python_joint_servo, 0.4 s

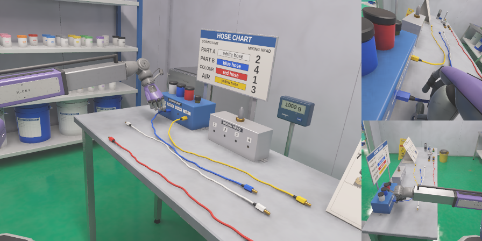R joints -21 96 252 -35 -89 111, 815 182 55, 30 12 -95, 10 -99 -9, 7, tips 17 29 104, 18 67 105, 6 35 86, -9 31 78, -18 33 70. Torso joints 498. Base. Camera 455 -1111 479, 32 89 -33, 95 -31 6
arm.servo_j([-0.373, 1.672, 0.252, -0.614, -1.553, 1.935])
arm.gripper.move(0.007)
arm.move_thumb(0.017, 0.029, 0.104)
arm.move_index(0.018, 0.067, 0.105)
arm.move_middle(0.006, 0.035, 0.086)
arm.move_ring(-0.009, 0.031, 0.078)
arm.move_little(-0.018, 0.033, 0.070)
torso.move(0.498)
base.move(0.000, 0.000, 0.000)

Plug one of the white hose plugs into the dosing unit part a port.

arm.servo_j([-0.376, 1.699, 0.210, -0.615, -1.578, 1.921])
arm.gripper.move(0.027)
arm.move_thumb(0.015, 0.016, 0.107)
arm.move_index(0.015, 0.080, 0.106)
arm.move_middle(0.006, 0.036, 0.087)
arm.move_ring(-0.009, 0.031, 0.077)
